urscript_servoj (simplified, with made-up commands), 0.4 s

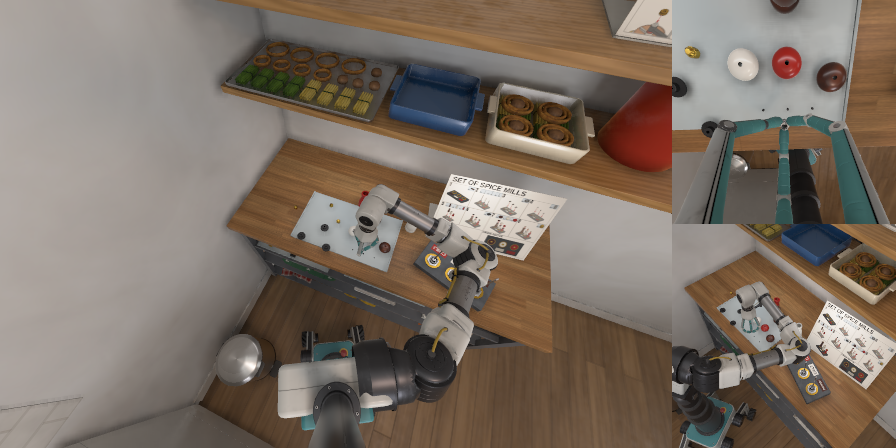R joints 69 47 -64 110 -103 103 27, 457 -158 74, 0 0 -100, -86 -51 0, 8, tips 0 -9 199, 9 6 199, -10 6 199. Torso joints 362. Base. Camera 70 -13 1010, 48 -4 -88, -10 -100 0
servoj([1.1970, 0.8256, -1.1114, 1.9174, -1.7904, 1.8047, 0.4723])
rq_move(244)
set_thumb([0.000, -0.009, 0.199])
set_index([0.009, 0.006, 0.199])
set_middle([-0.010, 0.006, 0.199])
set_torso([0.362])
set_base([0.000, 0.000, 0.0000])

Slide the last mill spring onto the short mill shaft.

servoj([1.2115, 1.0869, -1.0192, 1.9811, -1.6634, 1.8277, 0.2981])
rq_move(255)
set_thumb([0.000, -0.001, 0.196])
set_index([-0.001, -0.001, 0.195])
set_middle([0.000, 0.001, 0.195])
set_base([0.000, 0.000, -0.0001])
